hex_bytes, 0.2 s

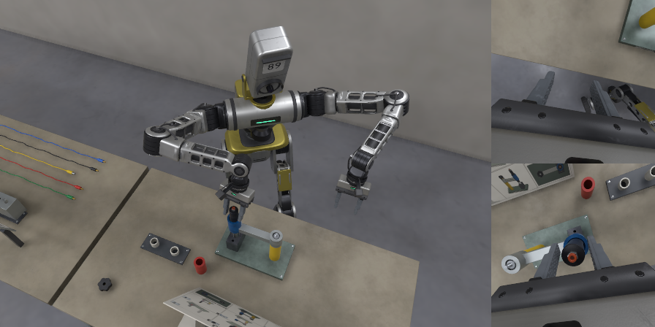R -65 1130 653, -16 94 -30, -88 0 48, 47. L 349 1195 714, -13 94 -32, -92 0 39, 62. Base. Camera 1367, -2 79 61, 100 2 0

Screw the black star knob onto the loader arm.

88080B68680080080091B8008008008008008006FF800800800
